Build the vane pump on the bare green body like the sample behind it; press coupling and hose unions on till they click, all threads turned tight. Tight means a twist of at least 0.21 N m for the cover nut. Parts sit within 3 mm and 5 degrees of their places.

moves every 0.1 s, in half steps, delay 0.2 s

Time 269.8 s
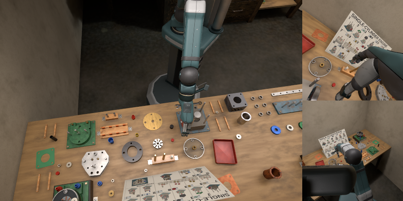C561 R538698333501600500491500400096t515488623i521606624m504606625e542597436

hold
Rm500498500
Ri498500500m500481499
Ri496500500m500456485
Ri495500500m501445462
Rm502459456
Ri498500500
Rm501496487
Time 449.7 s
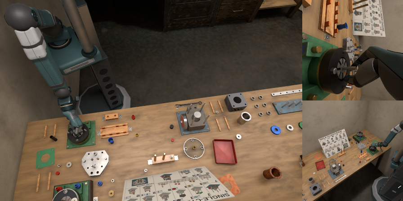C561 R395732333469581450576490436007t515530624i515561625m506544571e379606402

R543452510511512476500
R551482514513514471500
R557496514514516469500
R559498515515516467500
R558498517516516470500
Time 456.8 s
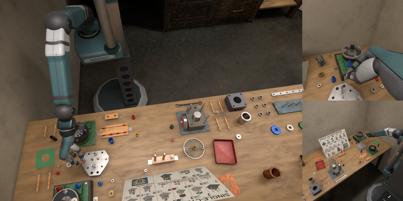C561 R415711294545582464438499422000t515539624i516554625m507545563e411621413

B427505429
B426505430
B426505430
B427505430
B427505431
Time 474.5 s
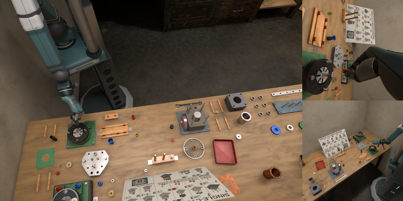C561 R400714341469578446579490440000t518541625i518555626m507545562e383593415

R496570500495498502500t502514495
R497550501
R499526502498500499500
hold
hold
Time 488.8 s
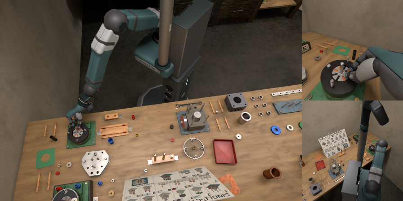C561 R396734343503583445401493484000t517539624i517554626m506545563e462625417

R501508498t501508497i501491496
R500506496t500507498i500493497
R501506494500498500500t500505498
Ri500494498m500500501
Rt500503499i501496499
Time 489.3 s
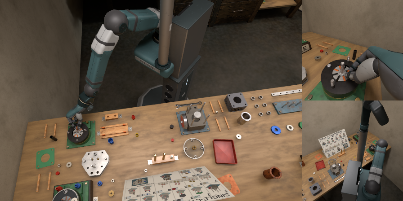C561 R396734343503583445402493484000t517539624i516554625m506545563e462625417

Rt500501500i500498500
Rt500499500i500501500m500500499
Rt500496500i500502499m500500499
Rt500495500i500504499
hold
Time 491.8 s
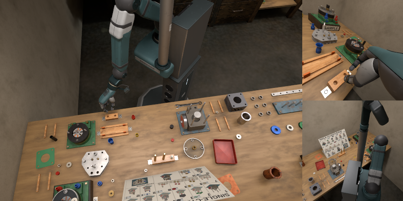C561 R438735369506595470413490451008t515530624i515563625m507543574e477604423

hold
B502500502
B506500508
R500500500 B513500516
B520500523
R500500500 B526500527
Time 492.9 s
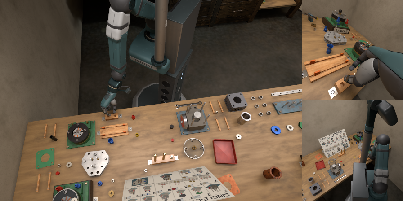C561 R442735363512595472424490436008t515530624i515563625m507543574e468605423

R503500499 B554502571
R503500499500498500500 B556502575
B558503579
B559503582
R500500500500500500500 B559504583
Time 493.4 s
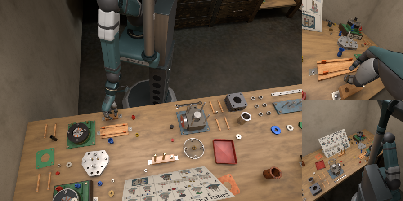C561 R445735358518595476444490418008t515530624i515563625m507543574e455605423

B559504582
B557504580
B556503577
B553503574
B551503571
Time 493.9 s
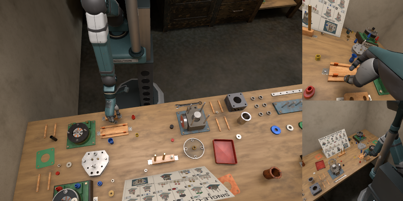C561 R451735354525595483471490405008t515530624i515563625m507543574e441605418

B546503567
B542503558
B536502550
R500500500 B531502542
B525501534
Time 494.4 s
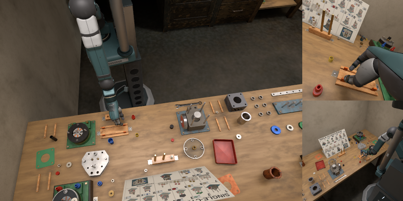C561 R458735351528595489495490401008t515530624i515563625m507543574e433605412

B519501525
B512501516
R497500501 B505501509
hold
hold
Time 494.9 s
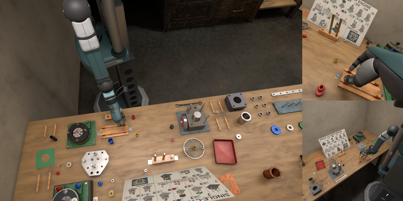C561 R460735350529595492505490401008t515530624i515563625m507543574e430605409

hold
hold
hold
hold
hold
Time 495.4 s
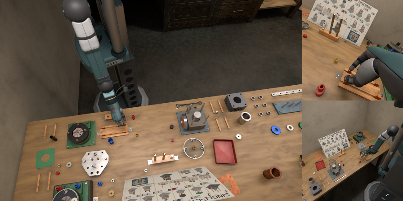C561 R460735351529595492505490401008t515530624i515563625m507543574e430605409

hold
R484504497499502502500 B500500500
R471508496498502504500
R477506497499502502500
hold
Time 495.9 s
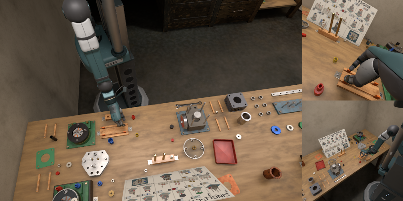C561 R457736350528596491504490401008t515530624i515563625m507543574e429606408

hold
hold
R501522503
R504544506500498500500
R505548504
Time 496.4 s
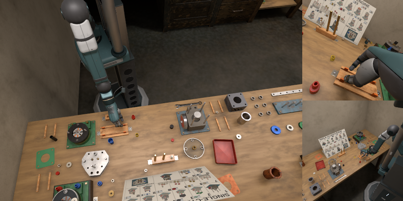C561 R456738350527596491504490401008t515530624i515563625m507543574e429607407

R502538501
R499522502
hold
hold
hold
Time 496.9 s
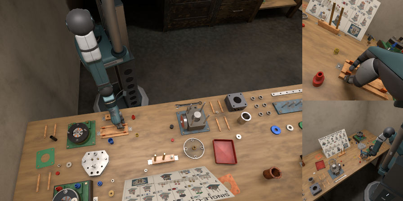C561 R457746351527596491505490401008t515530624i515563625m507543574e431614402

Rt500505500i501496500
hold
Rt500505500i500496500
Rt500504500i500496500
Rt500499500
Ri501496500
Ri501496500
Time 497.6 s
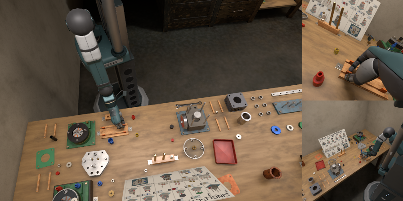C561 R457746351527596491505490401002t515534625i516558625m507544574e431614402

Ri501496500
Ri500496500
Rt500505499i500498499
Rt501510498i501494498m500500498
Rt501514496i502490496m500500497
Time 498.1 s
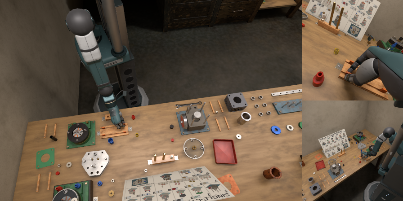C561 R457746351527596491505490401000t515533625i517553626m507544574e431614402

R492484499500502500500t501513496i502488495m500500497
R478460495501508498500i502487494m500500497
R458438490502516495500i502487495m500500497
R439426484501522492500i502488495m500500497
R423426481501528492500m500500497
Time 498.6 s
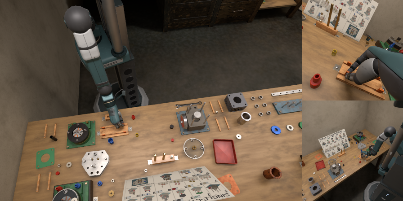C561 R455742350528596491502490401000t515537624i517552625m507544570e429610404

R413434479500532489500
R408454477500534489500m500500497
R402478474500534489500
R398494474501536487500m500500497
R395498475499538487500
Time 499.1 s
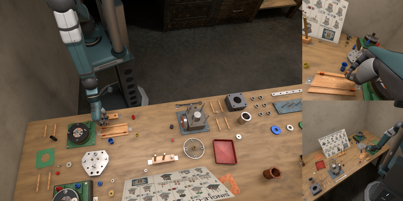C561 R435725345533593484476492403000t515537624i517552625m507544566e416598413

R393494475497536488500
R393488475497536488500m500501499
R401486476499532488500
R419486482497526492500
R446490489498516495500
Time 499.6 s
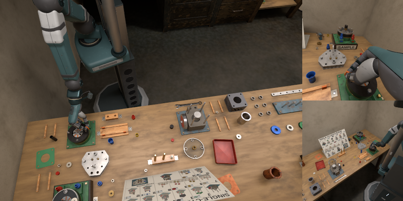C561 R407722337537588470442497419000t515537624i517552625m507544563e403598413

R474494495
R491498500500502500500
hold
hold
hold
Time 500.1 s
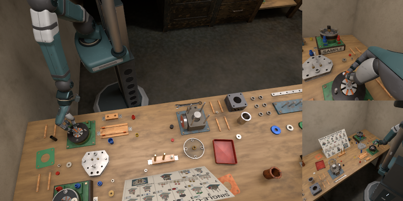C561 R397721335537586465434498425000t515537624i517552625m507545563e400598413

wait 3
R501472503
R502448501
R505462502
R508502501500498500500
R507550499
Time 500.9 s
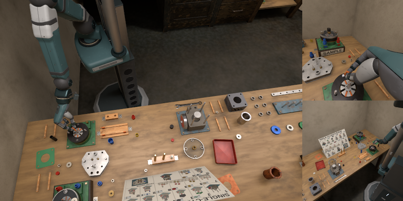C561 R397715335537586465434498425000t515537624i517552625m507545563e400594418

R505580498
R502580501t502512496
R499560502
R499532502
hold
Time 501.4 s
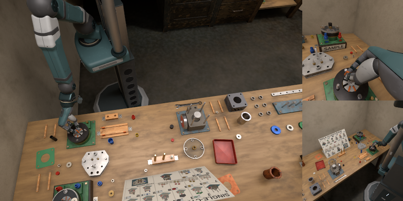C561 R399729335537586466435498424000t515537624i517552625m507545563e400604406

hold
hold
R498500499503500499500
R499500497505502498500
R499500497508502497500
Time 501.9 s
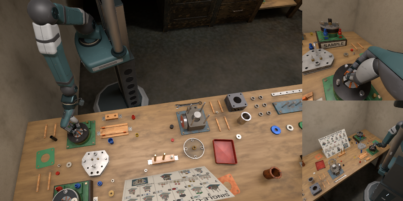C561 R399731335537586466435498424000t516537624i517552625m507545563e399605405

R499500497508502497500
R499502497507502499500
R499504497507500499500
R499508497
R500512500
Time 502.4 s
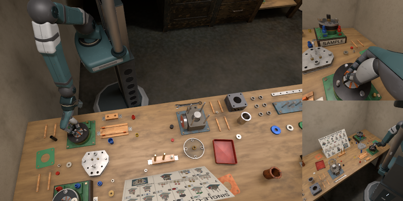C561 R399732334539588472434505425000t516537624i517552625m507545563e399604406

hold
hold
hold
R500504500t503511496i501490496
R503508499t503509497i501492497
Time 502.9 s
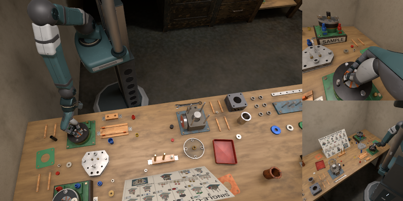C561 R399733334539588472434506425000t516537624i517552625m507545563e399605405

R506506496t502507498i500494498
R507502494t502506498i501495498
R503502497t502505499
R500502500500500500500i501496499m500500501
Rt501504499m500500502
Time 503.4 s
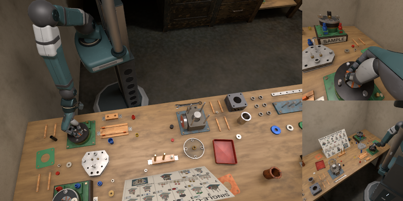C561 R400734334539588472434506425000t516537624i517552625m507545563e400606404

Rt501503499i500497499
Rt500501499i500499499m500500499
Rt500499500i500501500
Rt500497500i500503500
Rt500496500i499505500
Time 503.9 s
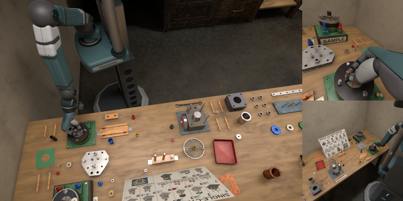C561 R400735334539588472434506425000t516535624i517552625m507545563e400606404

hold
Rt500499500
Rt501501500i500504501
R500496500i500504501
R500472500
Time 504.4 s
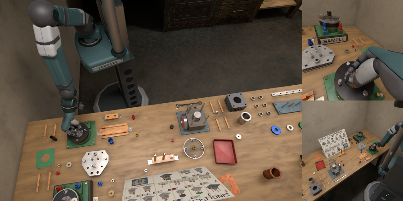C561 R400735334539588472434506425003t516532624i516555624m507545562e400606404

R504446500500498500500t500498500i499506500m500500502
R527440503500490504500t499498500m500499505
R552450506500480509500m500499508
R574470506500472511500t499499500m500500505
R583488506499468513500m500500502
